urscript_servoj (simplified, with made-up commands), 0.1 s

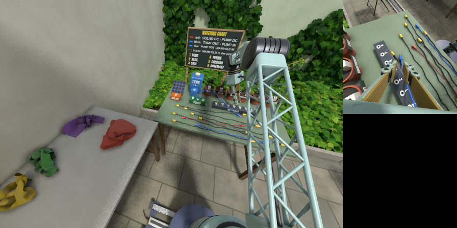R joints -4 66 53 -23 82 -43, 973 -70 130, -29 -40 -87, -80 59 0, 26. Torso joints 152. Base. Camera 56 235 782, 65 22 -73, 31 -95 0
servoj([-0.0631, 1.1440, 0.9242, -0.3961, 1.4364, -0.7444])
rq_move(218)
set_torso([0.152])
set_base([0.000, 0.000, 0.0000])

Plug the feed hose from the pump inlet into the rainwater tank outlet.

servoj([-0.0540, 1.1133, 1.0389, -0.4312, 1.3325, -0.7733])
rq_move(255)
set_base([0.000, 0.000, 0.0001])
